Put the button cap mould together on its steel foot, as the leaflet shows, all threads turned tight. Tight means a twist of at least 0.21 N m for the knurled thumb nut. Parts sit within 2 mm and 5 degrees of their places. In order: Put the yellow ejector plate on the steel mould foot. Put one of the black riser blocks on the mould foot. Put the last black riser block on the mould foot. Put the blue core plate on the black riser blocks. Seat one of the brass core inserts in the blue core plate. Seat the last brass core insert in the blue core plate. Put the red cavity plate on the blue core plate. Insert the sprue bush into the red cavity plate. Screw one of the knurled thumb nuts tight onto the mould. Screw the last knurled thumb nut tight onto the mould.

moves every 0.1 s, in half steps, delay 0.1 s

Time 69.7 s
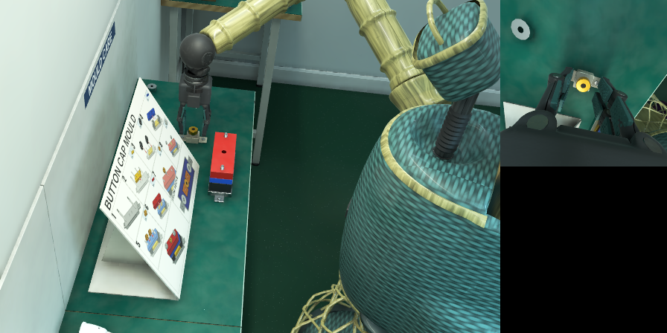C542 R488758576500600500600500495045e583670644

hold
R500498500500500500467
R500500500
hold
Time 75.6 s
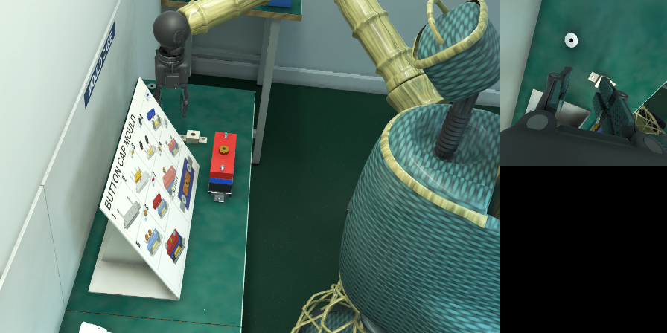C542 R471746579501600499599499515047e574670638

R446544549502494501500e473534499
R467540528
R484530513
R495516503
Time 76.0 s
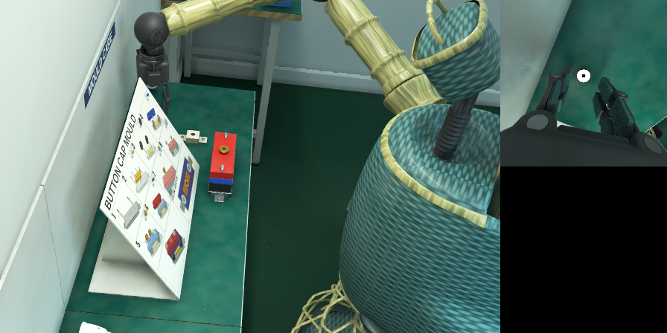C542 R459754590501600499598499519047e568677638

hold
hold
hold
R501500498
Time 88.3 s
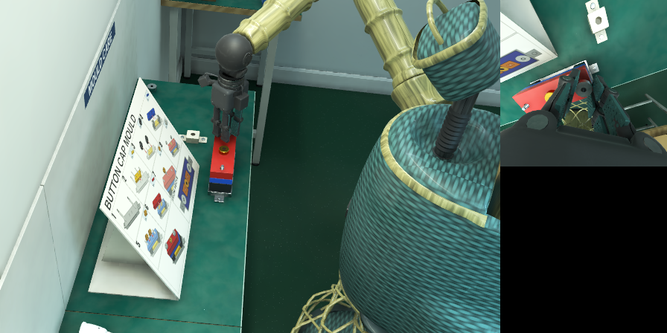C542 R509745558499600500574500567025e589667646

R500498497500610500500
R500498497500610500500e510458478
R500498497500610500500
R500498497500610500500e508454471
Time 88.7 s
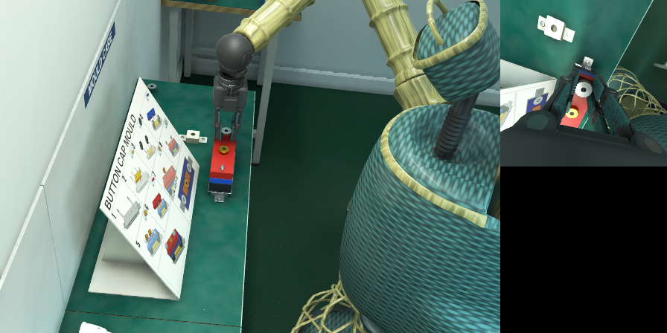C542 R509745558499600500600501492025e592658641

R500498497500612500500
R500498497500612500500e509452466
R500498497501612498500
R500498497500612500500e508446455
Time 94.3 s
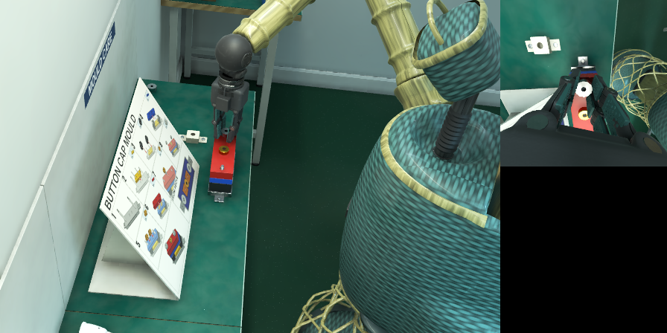C542 R509745558500600500588500452023e592654639

R501498498500610500500
R501498498501614498500e510448459
R501498498501616498500
R500498497500616500500e510442446
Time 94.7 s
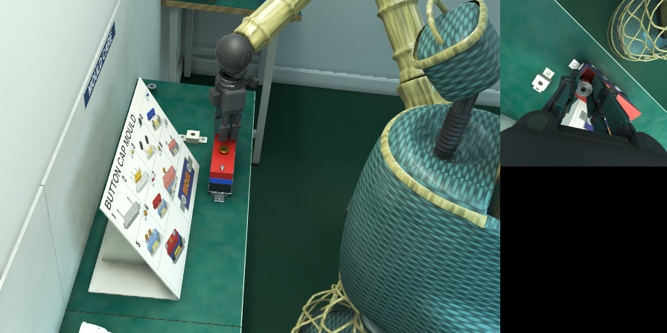C542 R509745558499600500535500406023e594643631

R500498497500616500500
R501498498501618498500e508438432
R501498498501620498500
R501498498501622498500e506436415
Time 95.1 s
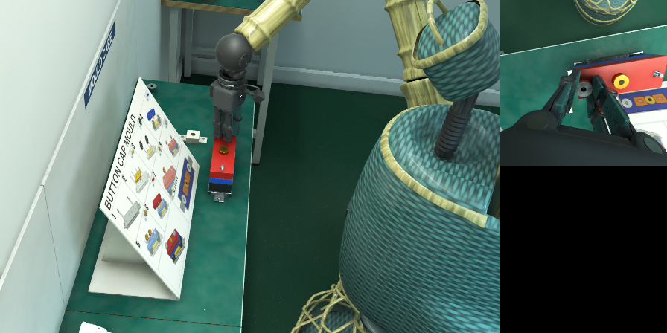C542 R509745558499600499442499419023e596630618

R501498498501622498500
R501498498501620498500e505440398
R501498498503620500500e503444394
R500498500503620500500
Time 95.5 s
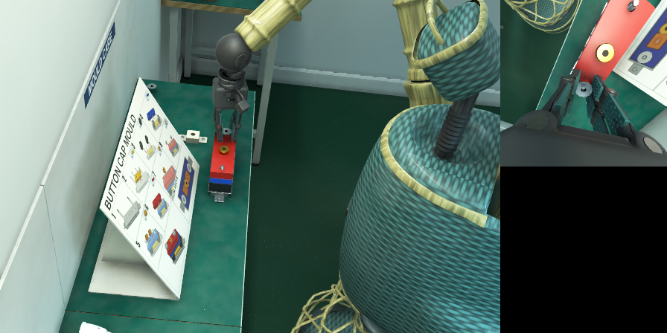C542 R509745558500600499400500495023e598617599

R500498500501598498500e499460402
R500498500501552498500
hold
hold
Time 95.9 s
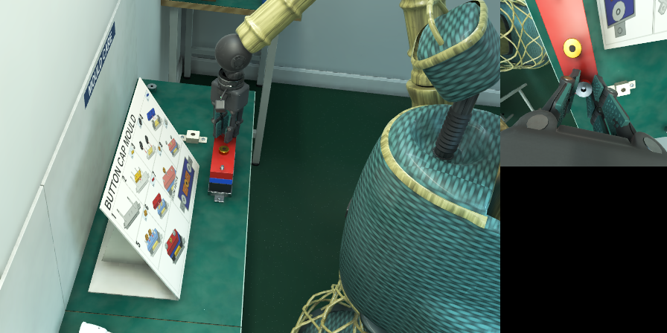C542 R509746558500600499418500557023e597609581

R500500500500500500500
hold
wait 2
R500498500500448500513
R501498498500398500500e503536595
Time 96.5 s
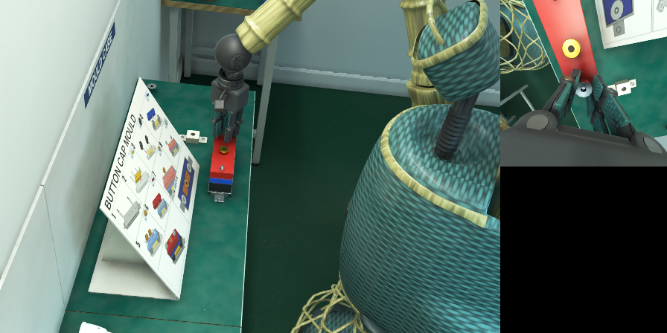C542 R509746558500600500417500556023e597609580

R500498500499380502500e503550615
R500500500499380502500e498558611
R500500497500378500500e496562604
R498500499500378500500
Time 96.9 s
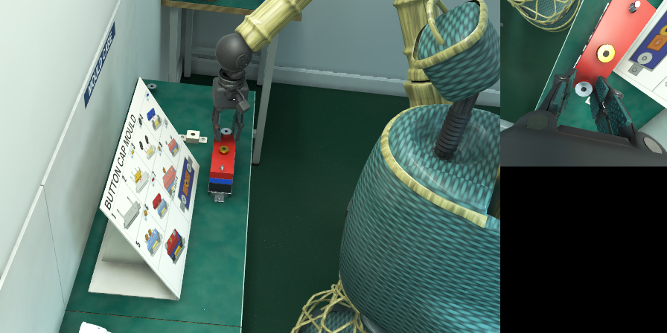C542 R509745558499600500404499471036e598618602

R500502500500380500500e491566588
R500500500500380500500
R500500500500382500500e488566572
R500500497498384499500
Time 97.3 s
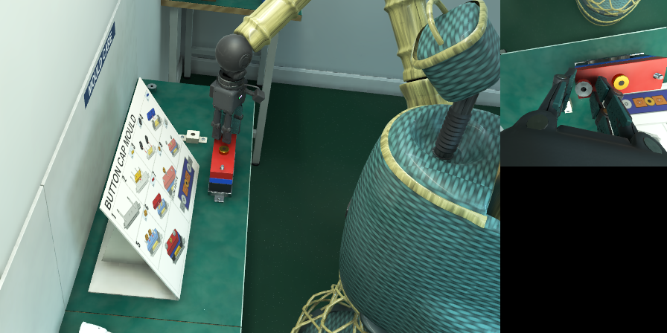C542 R509745558499600500463500407036e596632620

R501502498498384499500e488562557
R500502500500384500500
R500500500499388502500e491556544
R500500497500390500500
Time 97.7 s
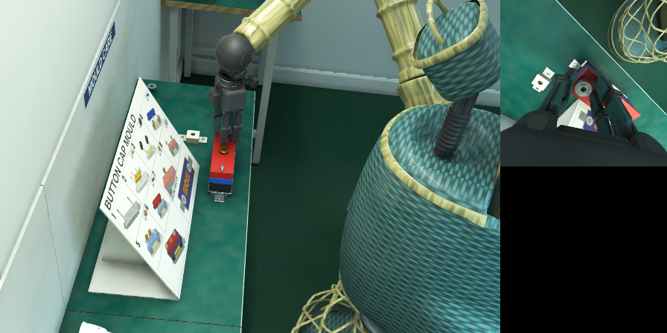C542 R509745558500600500536500407036e594645632

R500502500500390500500e488552534
R498500499500390500500
R500500500500390500500e489550530
R501500498500390500500
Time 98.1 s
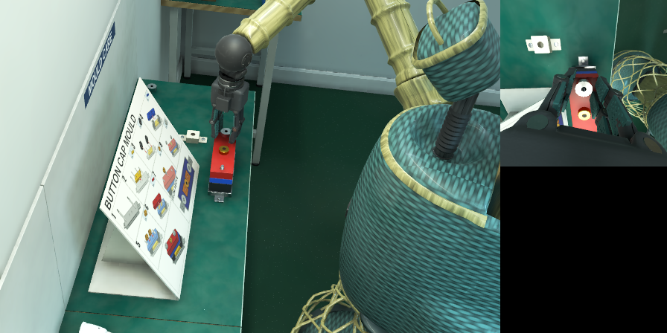C542 R509745558500600500596501473036e592655640

R501502498500390500500e490546525
R498500499500390500500
R498500499498390499500e491542521
R500500500500392500500
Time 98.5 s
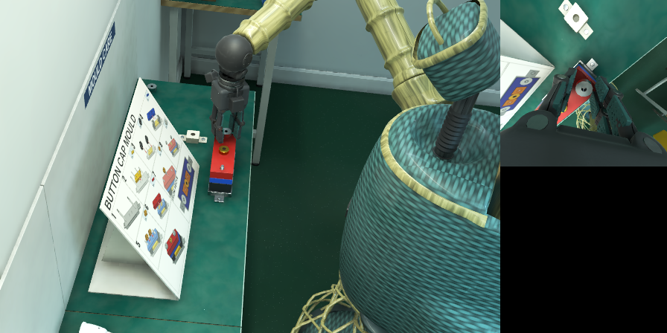C542 R509745558500600500586500552036e589665645

R500500500500394500500e492538517
R501498498500414500500
R500500497500442500483
R500500500500480500500
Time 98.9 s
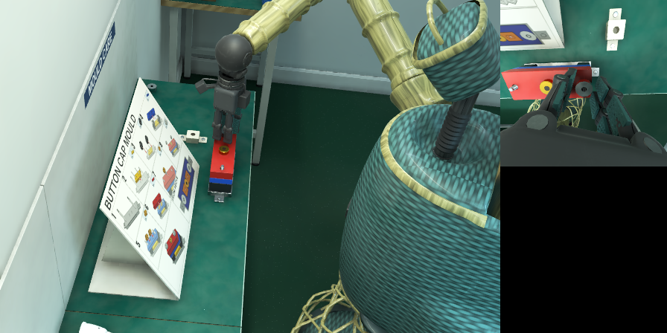C542 R509745558500600500533500594035e588672648

R500500500500516500500
R500500497500554500500e502486494
R500500497500586500500
R500500497500604500494e508466486
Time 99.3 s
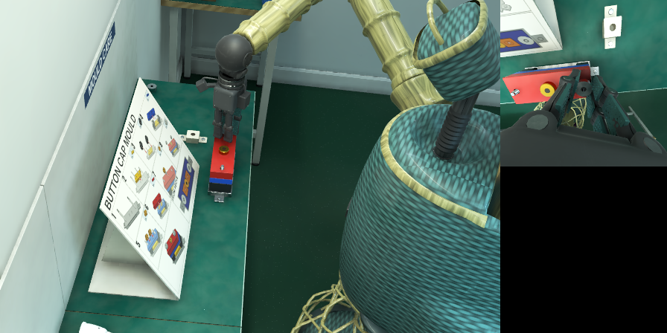C542 R509745558500600500552500586023e588672648

R500500497500608500500
R500500497500610500500e508464483
R500500497500610500500
R500500497500610500500e508460478
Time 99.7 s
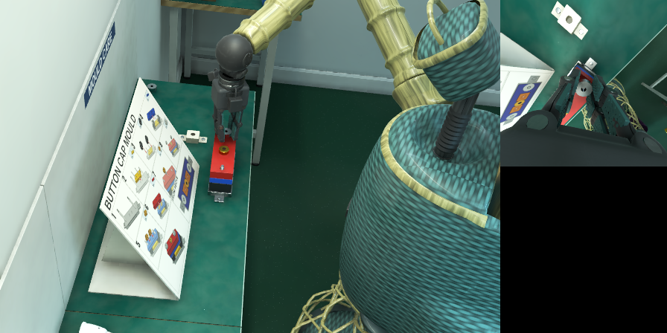C542 R509745558499600500598501522023e590664644

R500500497500610500500
R500500497500610500500e508456473
R500500497501610498500
R500500497500610497500e509452466
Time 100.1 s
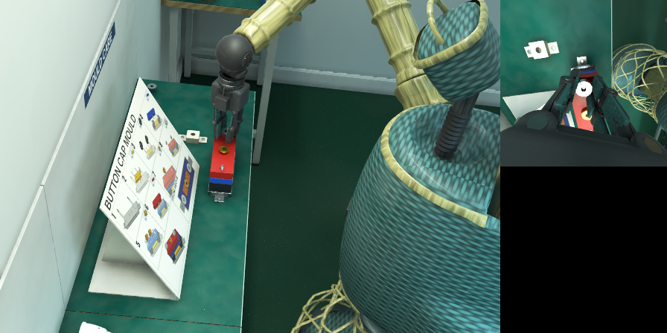C542 R509745558499600500583501444023e592655639

R500500497500612500500e510452465
R501500498500614500500
R501500498500616500500e509442453
R501500498501616498500
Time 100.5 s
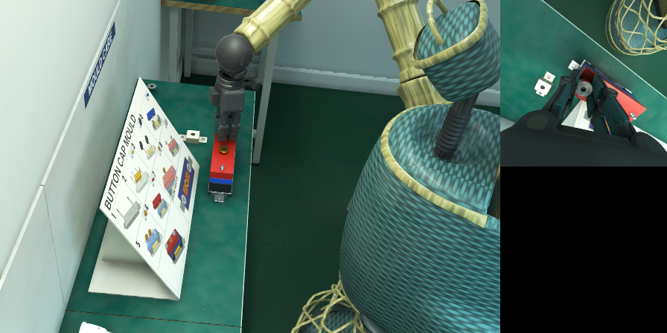C542 R509745558499600500514500401023e594644631

R501500498501616498500e509440441
R501500498501618498500
R501500498501620498500e509438425
R501500498501622498500e507436418
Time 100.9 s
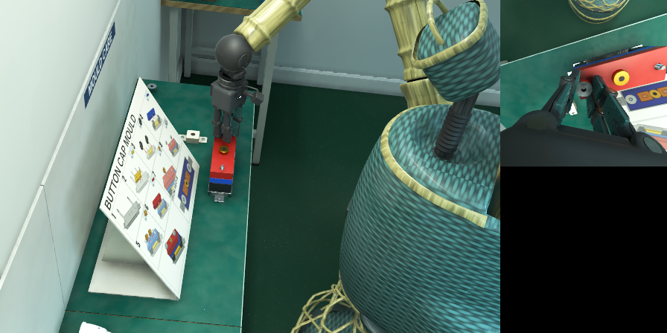C542 R509746558499600499442499419023e596631619

R501500498501622498500e506436410
R501498498501622498500e503438400
R501498498503620500500e504442393
R500498500503620500500
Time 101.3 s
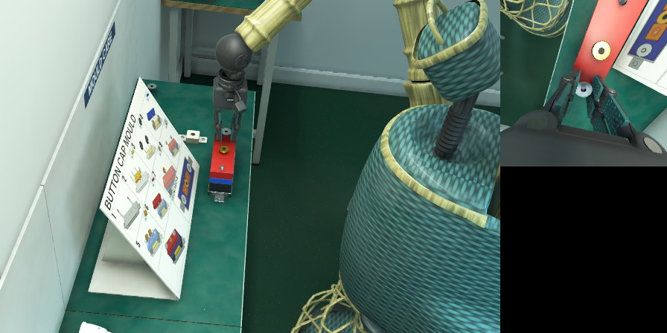C542 R509746558500600499400500506023e597618601

R500498500501598498500e499460402
R500498500501552498500
hold
hold
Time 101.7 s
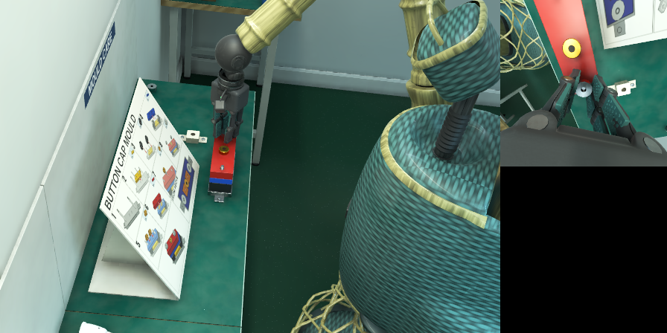C542 R509746558500600499419500558023e597610582

R500498500500450500513e501518550
R501498498500400500500e501538598
R502500501500378500500e498552614
R500502500500378500500
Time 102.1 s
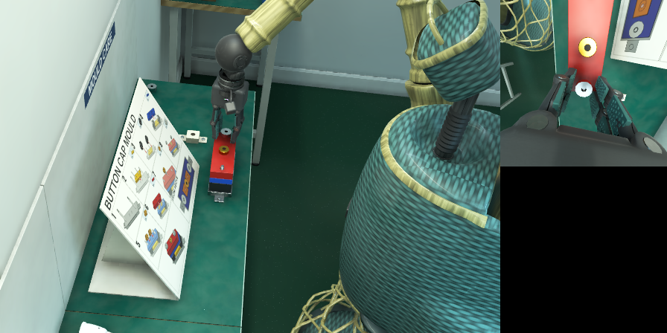C542 R509745558500600500401500516036e598613592

R500500497500378500500e494562600
R498500499499380502500
R499500502497380500500e491568588
R500500500500380500500e490570579
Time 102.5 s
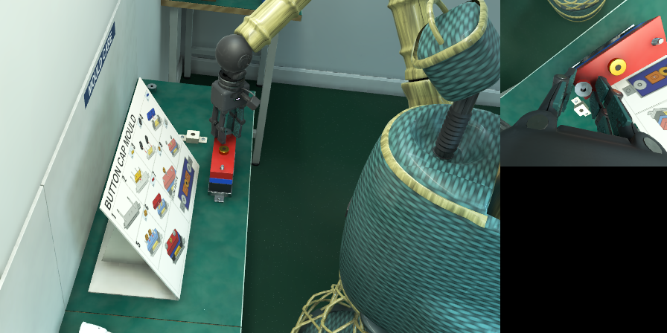C542 R509746558499600500426499433036e597626613

R500500497500382500500
R501502498500384500500e489562558
R500500500500384500500
R500500500500384500500e490558548
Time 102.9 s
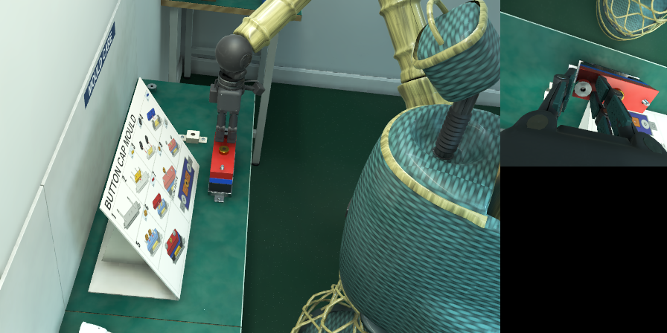C542 R509746558500600500505500400036e595640628

R498500499500386500500
R500502497500390500500e487554538
R500500497500390500500
R500500500500390500500e491548531
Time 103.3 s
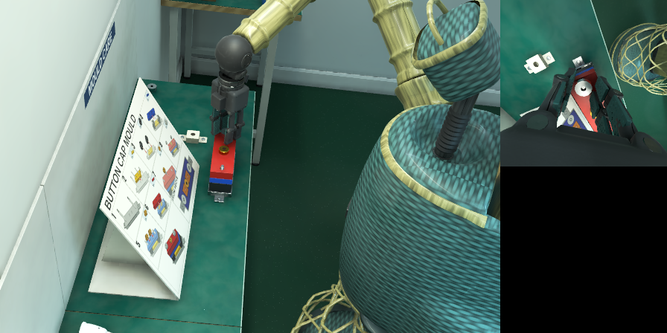C542 R509745558500600500571500429036e592652637

R500500500498390499500
R500500500498390499500e492546527
R500500497499390502500
R500500497499390502500e491542521
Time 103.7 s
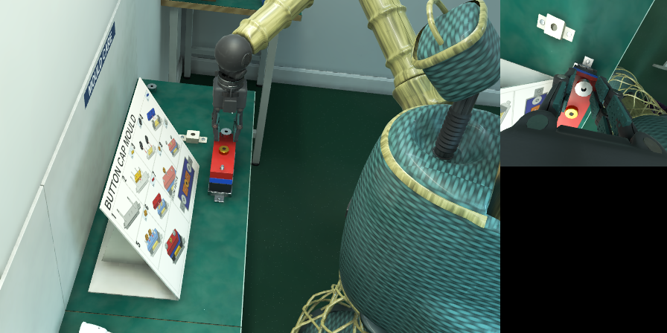C542 R509745558500600500599500514036e590661643

R500500500500390500500
R500502500500392500500e489540517
R498500499500396500479
R500500500500436500500
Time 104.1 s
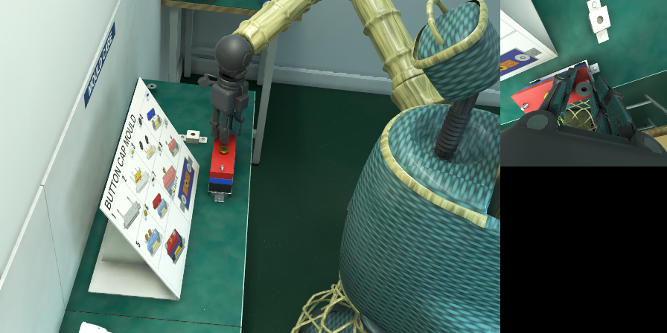C542 R509746558500600500566500575036e588670647

R500500500500492500500e500506503
R500500497500544500500e503492497
R500500497500582500500
R500500497500602500500e508464486
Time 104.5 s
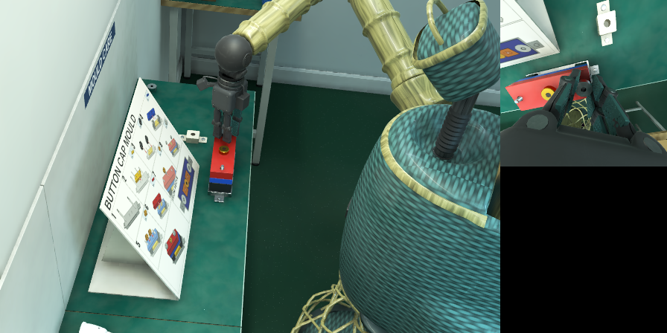C542 R509746558500600500562500579023e588672648

R500500497500610500500
R500500497500610500500e508460481
R500500497501610498500e506462479
R500500497501610498500
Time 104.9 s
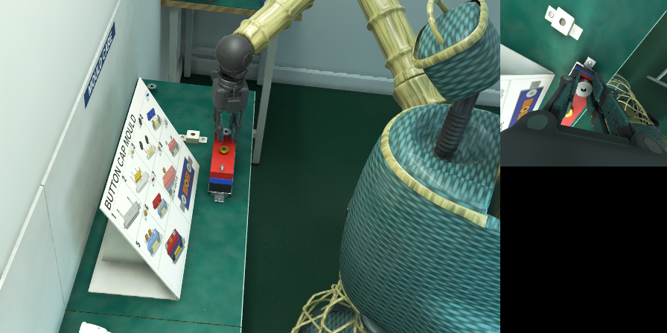C542 R509746558499600500598501520023e590663644

R500500497500612500500e508456473
R500500497500610500500
R500500497500610500500e509454469
R500500497501610498500
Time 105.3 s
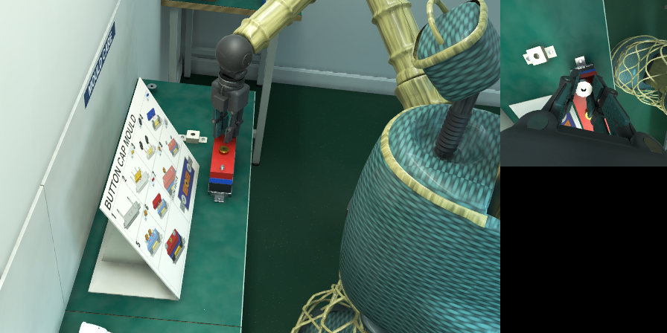C542 R509746558499600500576500435023e592654639

R500500497501612498500e507450462
R500500497500614500500
R501500498500614500500e509444453
R501500498501616498500
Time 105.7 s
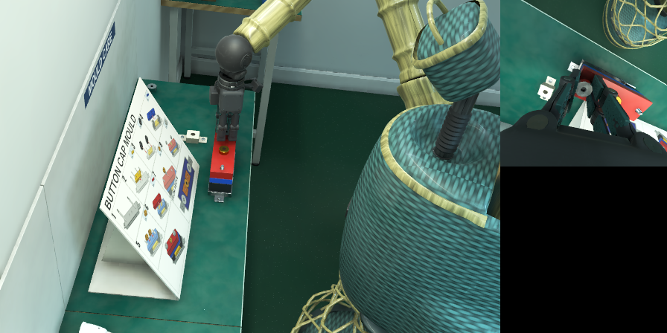C542 R509746558499600500502500400023e594643631

R501500498501618498500e509440441
R501500498501618498500
R501500498500612500500e508440429
R501500498501598498500
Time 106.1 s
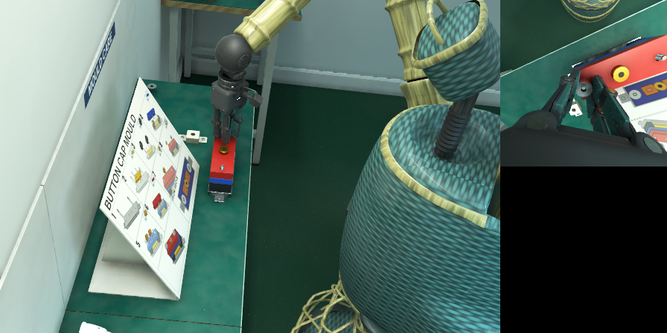C542 R509746558499600499425499434023e596630618

R501500498501586498500e503454436
R500500500501582498490
R500498500501580498500e503460433
R500500500501580498500e501462432
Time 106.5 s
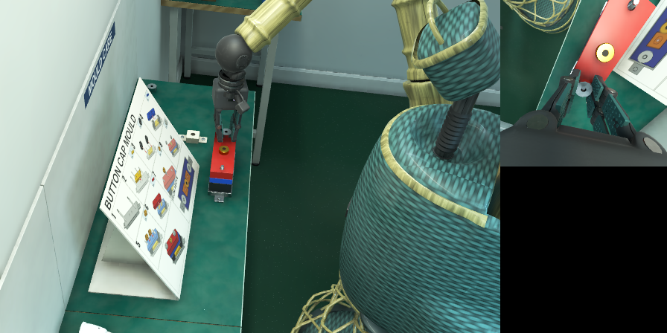C542 R509746558499600499400499493023e597620604

R500500500501580498500e502464427
R500500500501580498500e500466423
R500500500501566498500
R500500500501536498500
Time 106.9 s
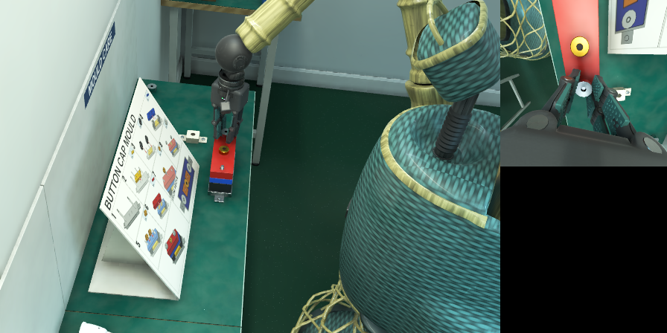C542 R509746558499600499412500548023e598613590

R500500500500500500500
hold
hold
hold
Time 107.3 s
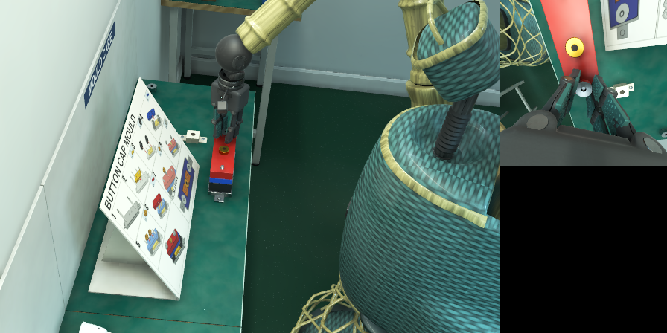C542 R509746558499600499415500553023e598611586

hold
R500500500500502500500
R500500500500522500500
R500500500500540500500e499488466
R500500500501532498500
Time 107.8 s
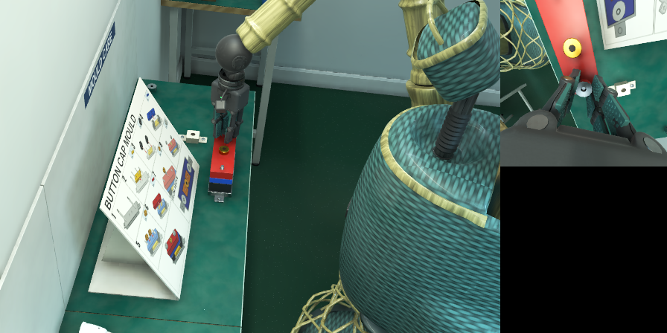C542 R509746558499600499420500560023e598610584

hold
hold
hold
hold
R500498500500502500517
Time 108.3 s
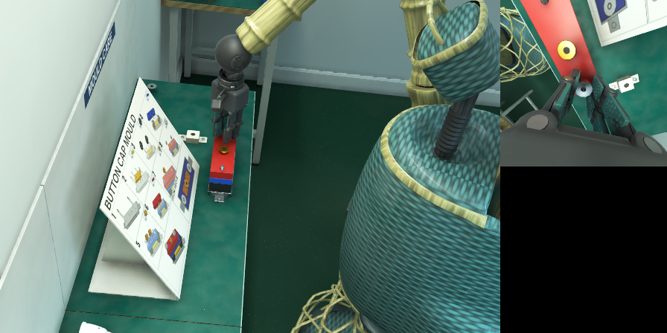C542 R509746558500600500426500567023e597609581

hold
R500496500
R500492500
R496480505
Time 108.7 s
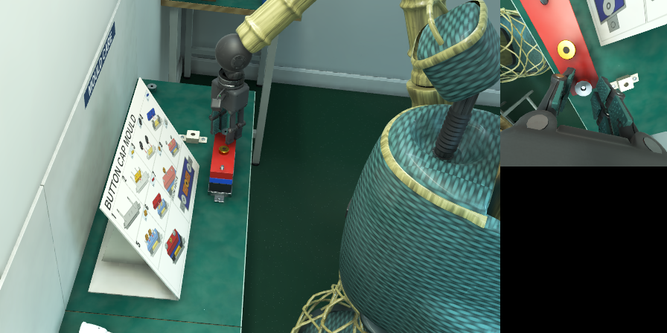C542 R509746558500600500427500568040e598609581

R490470512500494500500
R479474529500468500500e508516550
R466484545500440500500e497536587
R459496557500422500500e487552605
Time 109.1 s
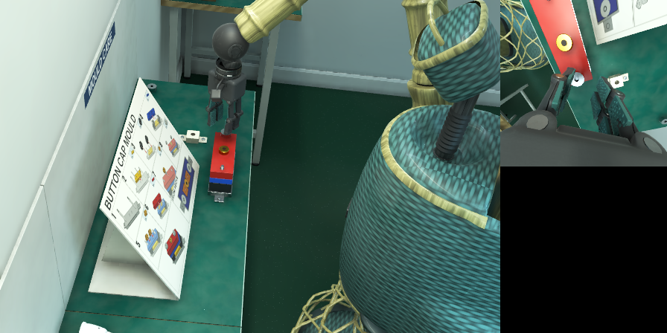C542 R507740561499600500420500560040e600610585

R456498557499412502500e486560607
R458500556499410502500e485564601
R459502554502410501503e486564591
R460504553502408501500e485566583
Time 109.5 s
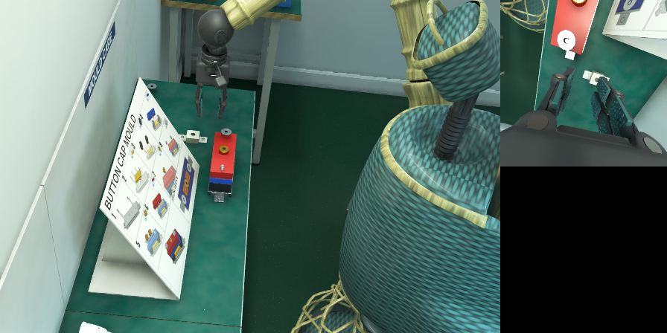C542 R497740575500600499400500494040e597622608

R461504551500408500503e487566574
R461504551500408500500e487564567
R461504551500408503500e487562561
R463504550500410503500e487560554
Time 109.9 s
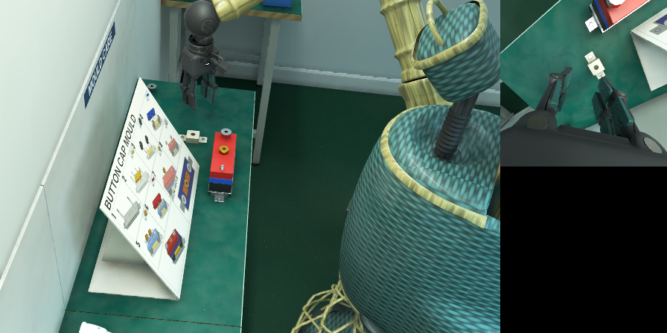C542 R489740586500600499426500432045e594637624

R464506548502410501500e485560547
R463508550500408500500e485560542
R463508550500408500503e483556537
R463508550502408501500e484554533
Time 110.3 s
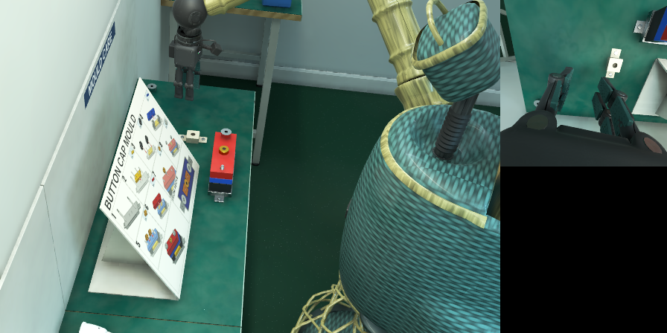C542 R481742597500600499485499401046e591650635

R463508550500408503500e483550527
R461510551499408502500e483550525
R461512551500408500500e480550522
R460514553502410501500e478550518
